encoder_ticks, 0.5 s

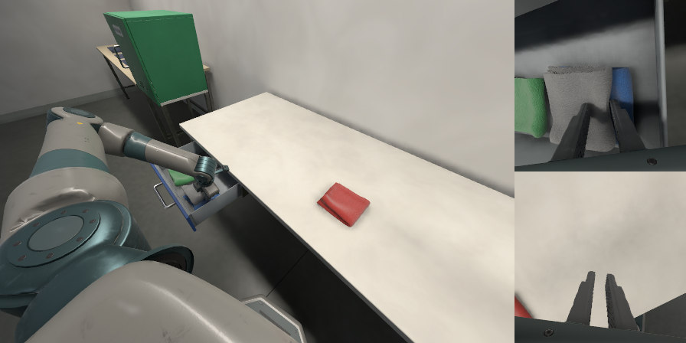R joints 129 62 -124 111 -74 85 -83, 527 -402 1002, 0 0 -100, -82 -58 0, 18. L joints 81 76 -119 127 47 -78 48, 404 509 708, 10 36 -93, -25 -89 -37, 34. Torso joints 640. Base. Head 32 46. Camera 122 43 1366, 59 37 -72, 53 -85 0
3516,2758,633,3309,1210,3016,1105,18,2967,2913,698,3491,2581,1161,2594,34,640,0,0,2048,2413,2571

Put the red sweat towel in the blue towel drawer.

3516,2758,633,3309,1210,3016,1105,18,2974,2914,704,3508,2589,1144,2599,34,640,0,0,2048,2412,2571
